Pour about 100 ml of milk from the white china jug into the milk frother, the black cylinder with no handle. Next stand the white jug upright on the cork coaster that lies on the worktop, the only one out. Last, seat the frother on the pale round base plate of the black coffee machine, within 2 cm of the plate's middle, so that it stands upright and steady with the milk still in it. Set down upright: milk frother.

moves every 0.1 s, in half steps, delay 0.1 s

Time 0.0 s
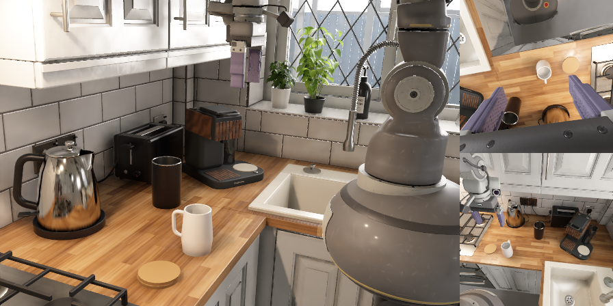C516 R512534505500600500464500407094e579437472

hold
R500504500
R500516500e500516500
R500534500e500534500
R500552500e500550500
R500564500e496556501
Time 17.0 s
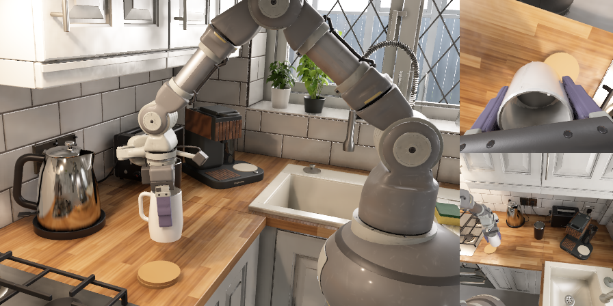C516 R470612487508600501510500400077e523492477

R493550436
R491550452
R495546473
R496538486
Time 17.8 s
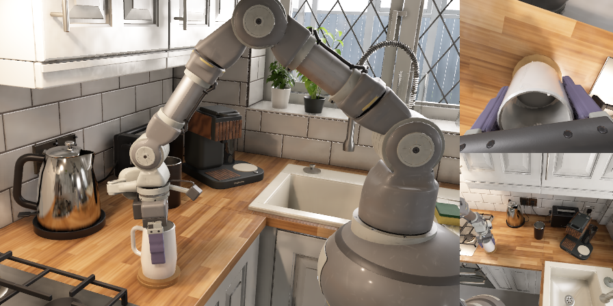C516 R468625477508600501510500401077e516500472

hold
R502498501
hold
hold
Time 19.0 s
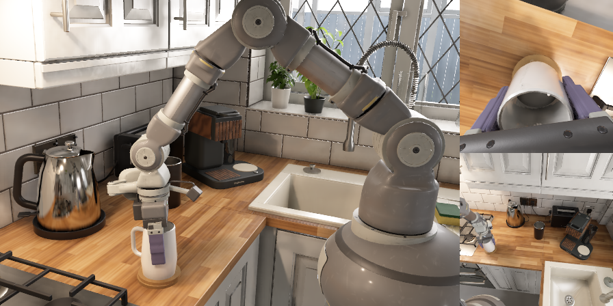C516 R469625477508600501510500401077e516500472

hold
hold
hold
hold
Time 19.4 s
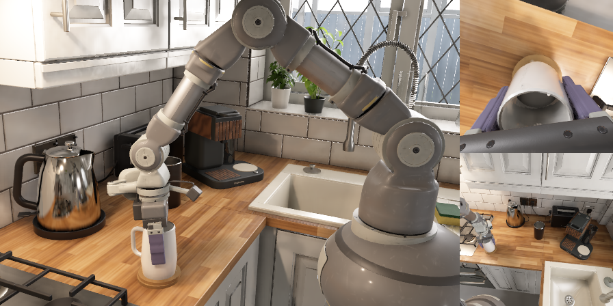C516 R468625477508600501510500401077e516500472

hold
hold
hold
R500500500500500500517
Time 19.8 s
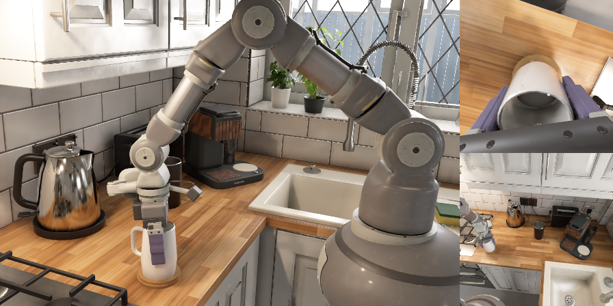C516 R468625477508600501510500401077e516500472

hold
hold
hold
hold
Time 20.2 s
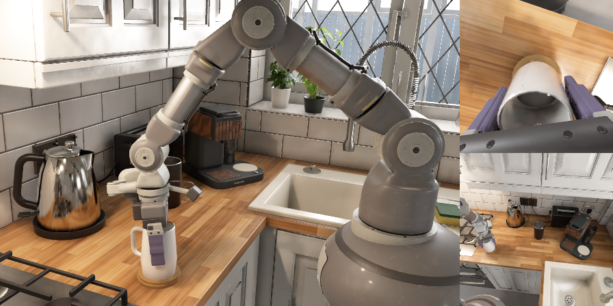C516 R468625477508600501510500401092e515500472

hold
R502492501
R502482501
R502460501
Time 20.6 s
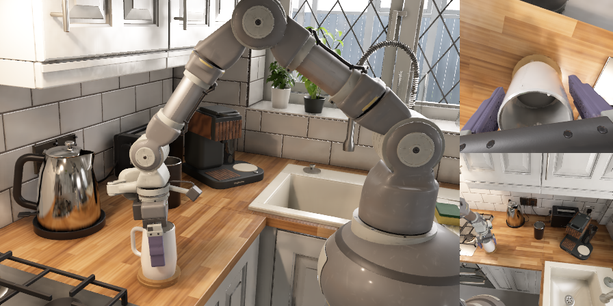C516 R468625477508600501510500401094e516500472

R502432501
R502404507
R500382517499502502500
R499376540499508504500
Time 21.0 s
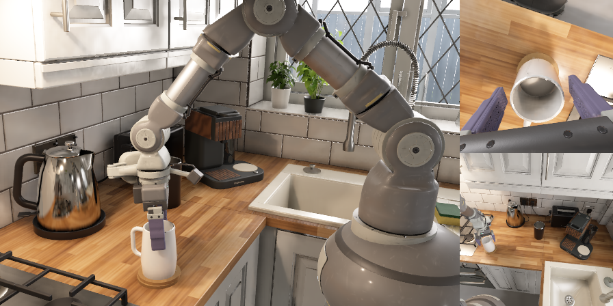C516 R469613478508600501510500401094e520494472

R495384568499516510500
R492400595500526519500
R492416614500534525500
R491430626501540528500
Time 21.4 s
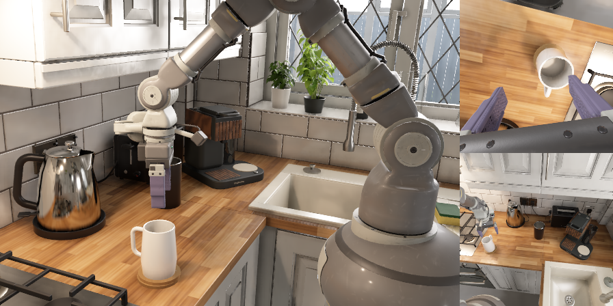C516 R467593492498600500497500400094e533482477

R491442635503540529500
R489452640506542530500
R490460643508542531500
R491468645511542529500
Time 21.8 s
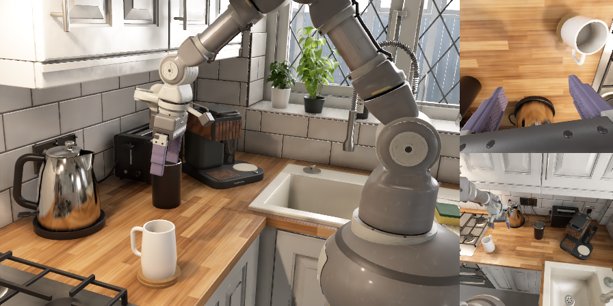C516 R466585511484599503477500403094e539479482

R492474648511542529500
R492480650513540528500
R493486652515540529500
R493492652518540528500
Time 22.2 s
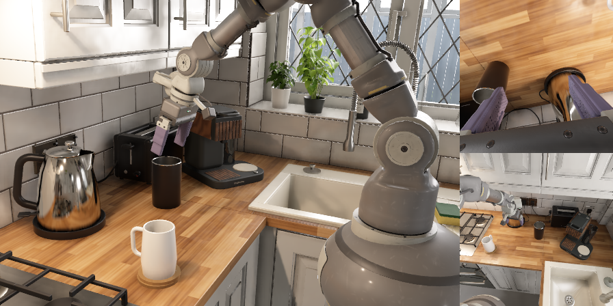C516 R465580539469594517451500413094e542479490

R493498652519542526500
R495506653521542524500
R495512651523542525500
R497524645522540523460
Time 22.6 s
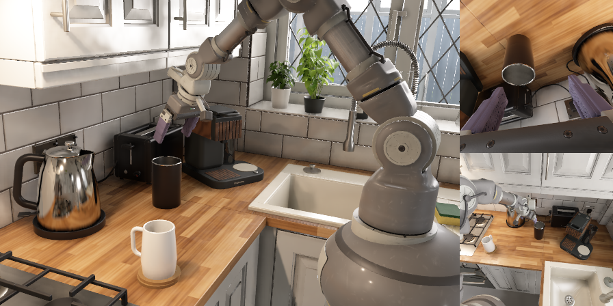C516 R464580562463587532434500425094e539482495

R498536637521536518460
R497548616518528515460
R497556588514518509460
R497554556509510505471
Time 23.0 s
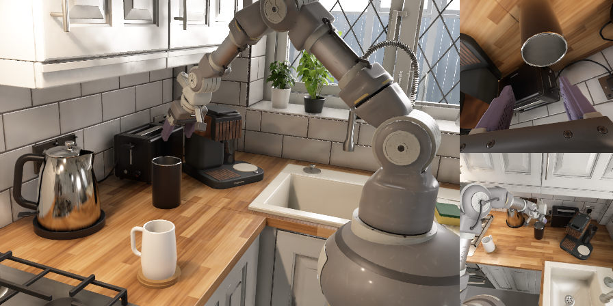C516 R464586584462579549421500439058e532491501

R500544530
R499532510
hold
hold
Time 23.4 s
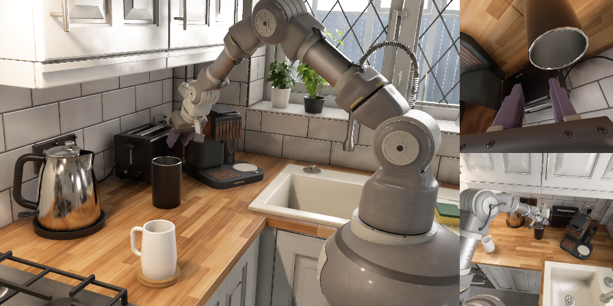C516 R464593590463577552419500442039e528498506

hold
hold
hold
hold
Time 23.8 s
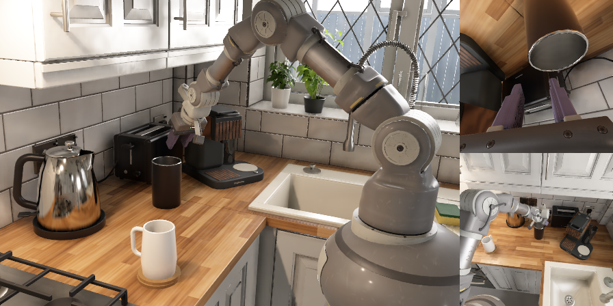C516 R463594589463577552419500442039e528498506

hold
hold
hold
hold
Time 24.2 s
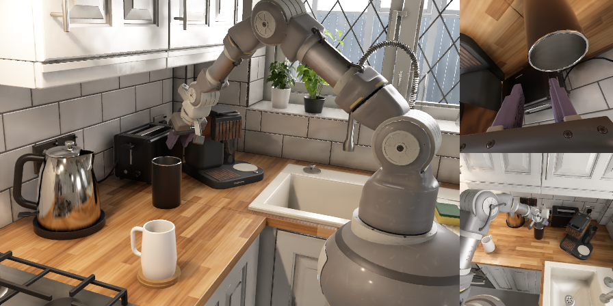C516 R463594589463577552419500442039e528498506

R500508500
R500522500
R500546500
R500564500
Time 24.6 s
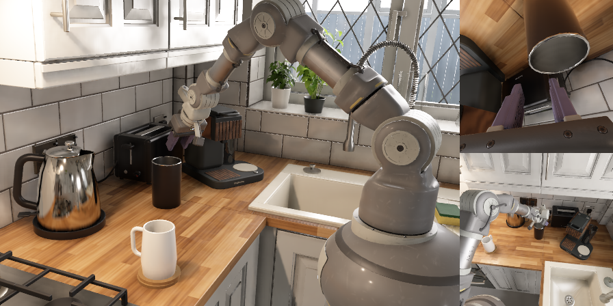C516 R463597589463577552419500442039e527500507

R502570501
R502564501
R503546499
R501530498
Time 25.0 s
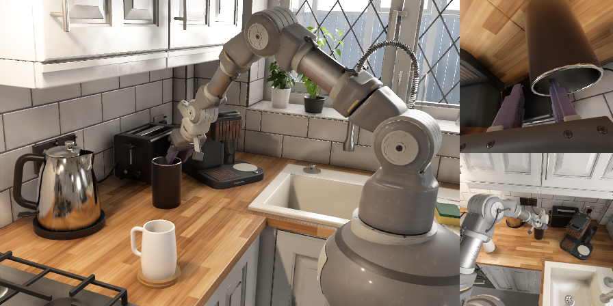C516 R463607590463577552419500442039e525505509

R501516498
hold
hold
R500500500500500500460
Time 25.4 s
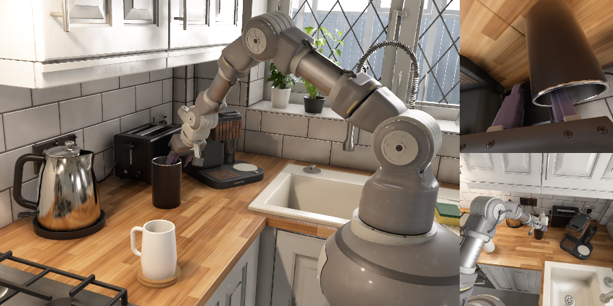C516 R463610589463577552419500442039e524507510

hold
hold
hold
hold
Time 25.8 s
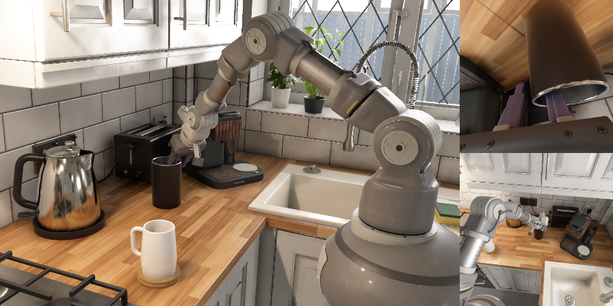C516 R463610589463577552419500442019e524507510

hold
R503498499
R503488499
R503476499
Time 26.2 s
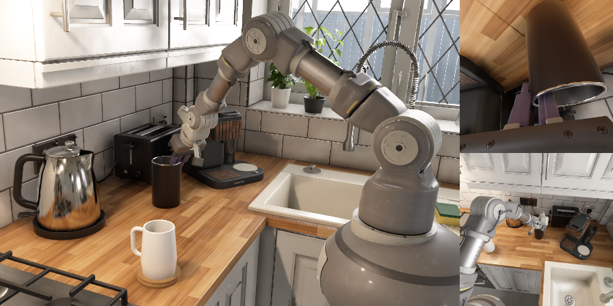C516 R463610589463577552419500442013e524507510

R500456500
R500440500
R500438500
R501450498
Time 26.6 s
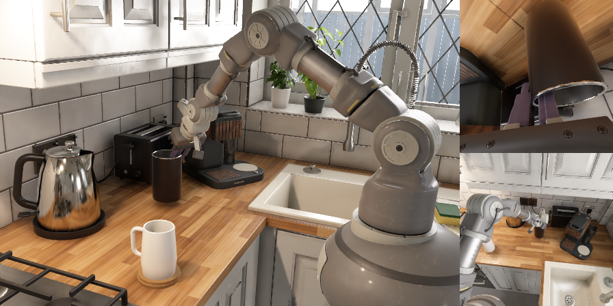C516 R463604589463577552419501441013e525504509

R501468498
hold
R500492500
hold
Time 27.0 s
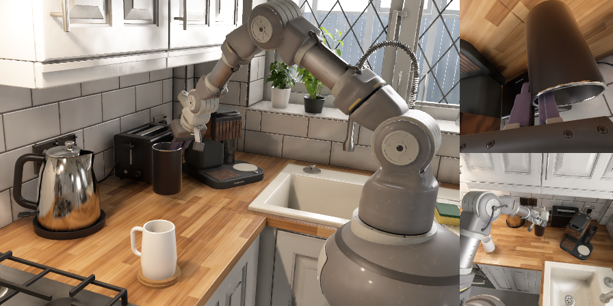C516 R463599589463577552419501442013e526501507

hold
R507492498499500502500
R518486496
R538480494499502502500
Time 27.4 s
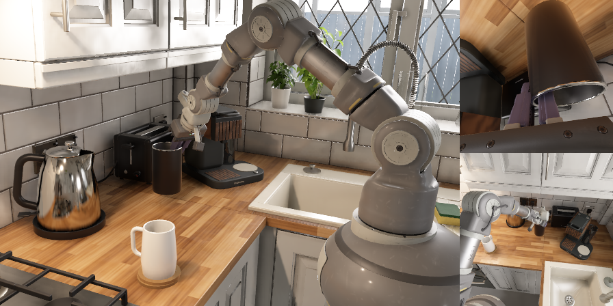C516 R464599589463577552419500442013e527501507

R560478493
R587478495499506502500
R611478497499510502500
R629478501500514500500
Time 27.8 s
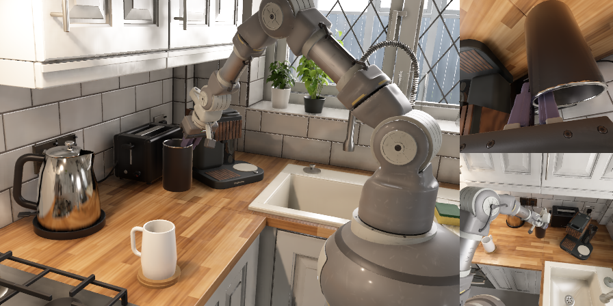C516 R474595589463577553418500443013e532495507

R638480504498518499500
R642482512498522499500
R643484521497524501500
R642486531499526502500
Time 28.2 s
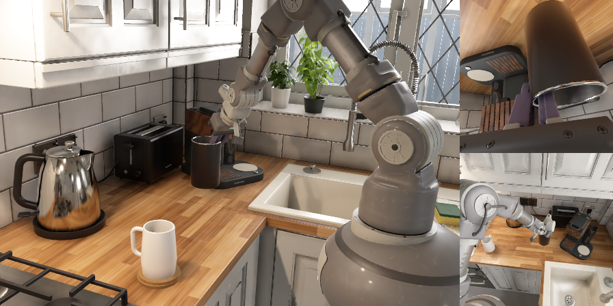C516 R497592590469577556412500452013e543486507

R641486539500526500500
R636488552500524500500
R630488563500522500500
R619492576499520502500
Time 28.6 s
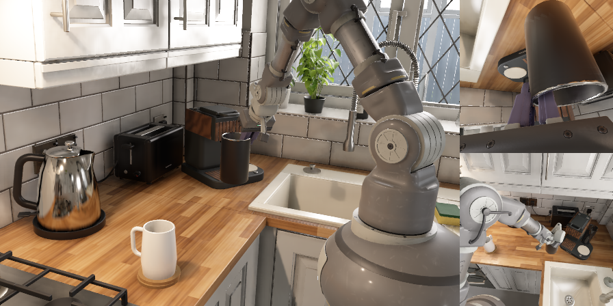C516 R522590598478577560406500466013e555481512

R607492589499518502500
R590494600
R576494610
R556496617502498501500
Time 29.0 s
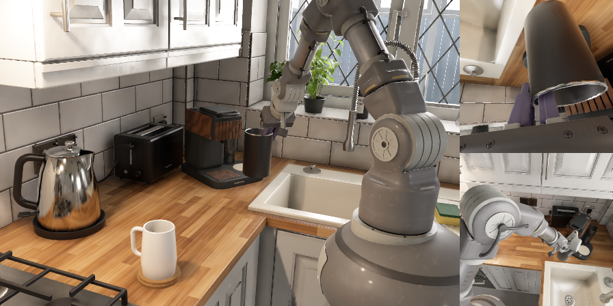C516 R539590614483577561404500473013e565484521

R539500624502492501500
R517502627502486501500
R500506627501482503500
R481506619503480503500
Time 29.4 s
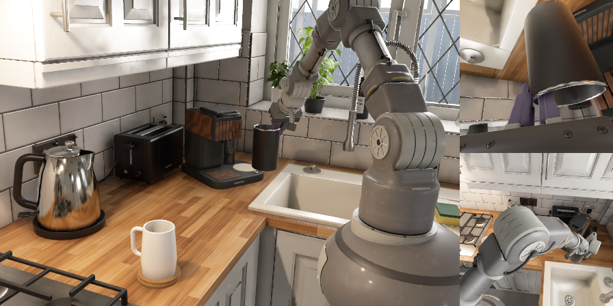C516 R543591632481578560405501469013e573491532

R468508609503480503500
R457510593503482503500
R449512579503486503500
R444514563503490503500
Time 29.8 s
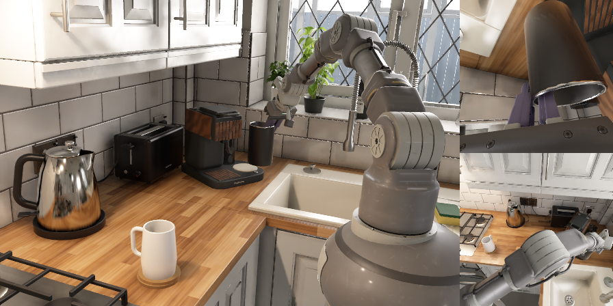C516 R539593650474578557409500459013e578506544

R444514550
R449520537502496501500
R459524526
R471526515
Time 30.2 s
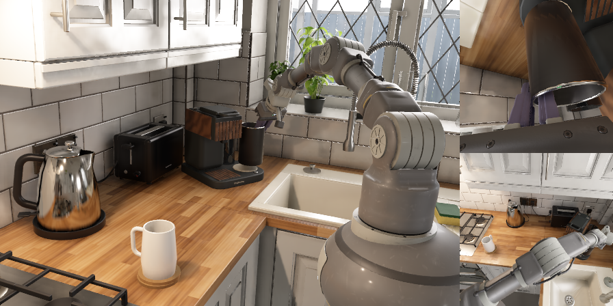C516 R530597660472577557410500455013e573523551

R483524507
R491520501
R497514497
R499506497
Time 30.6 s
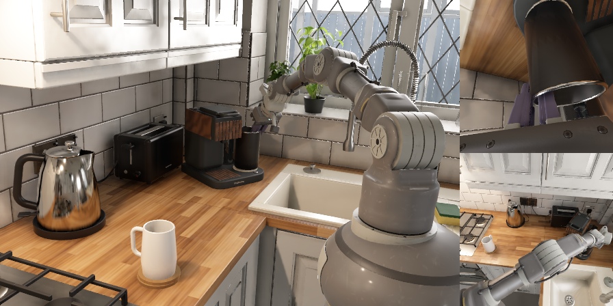C516 R528601661472577557411500455013e571527552

hold
hold
R499502497500500500520
hold
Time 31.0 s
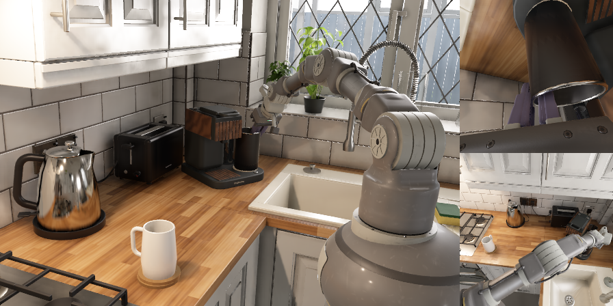C516 R528601661472577557411500455013e571528552

hold
R498500499
R500496500
R500488500
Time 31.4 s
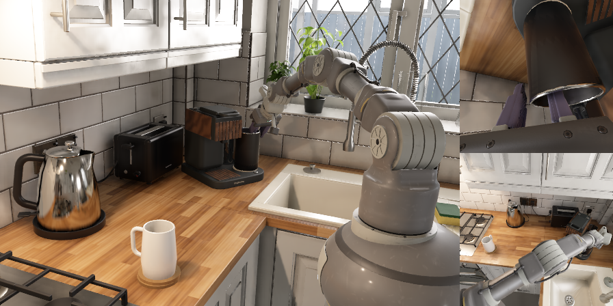C516 R528602661472577557411500455033e571528552

R500478500
R500454500
R501434496
R507414481
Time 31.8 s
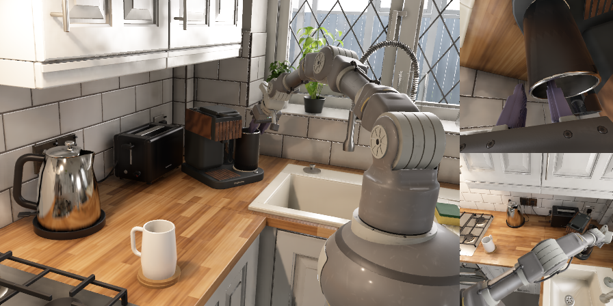C516 R528597661472577557411500455033e571526552

R513408462
R522418438
R527436423
R528458421
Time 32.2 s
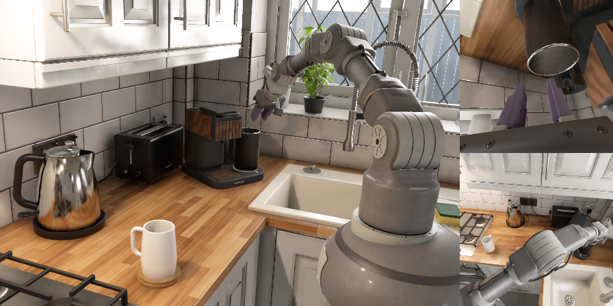C516 R530583655471576558410500455033e573513547

R525472430
R518484449
R512490466
R507494481
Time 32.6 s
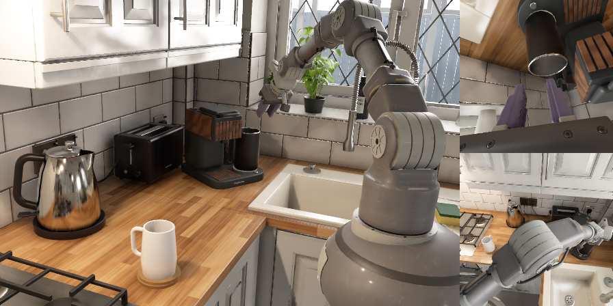C516 R534578643471576558411500455033e578497538

hold
hold
hold
hold
